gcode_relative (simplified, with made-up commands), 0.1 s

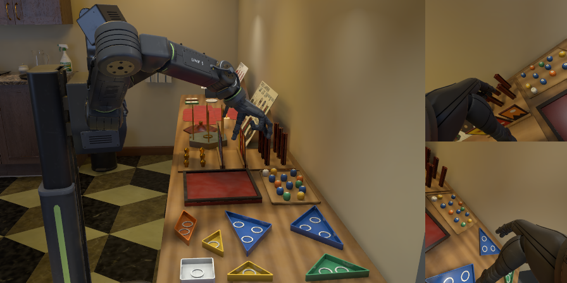R 477 -314 284, 0 0 -100, 100 -1 0, 81, tips 13 -11 103, 20 89 104, 5 90 105, -9 34 56, -18 32 50. L 558 109 240, 0 0 -100, -100 0 0, 81, tips 13 10 103, 18 -89 104, 3 -90 105, -11 -90 102, -24 -88 86. Base. Camera 133 -1307 606, 21 93 -31, 97 -23 0

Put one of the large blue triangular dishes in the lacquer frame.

T1 G91 G1 X-2.9 Y-14.0 Z0.7 A0.6 B-0.2 C-2.6 S80.6
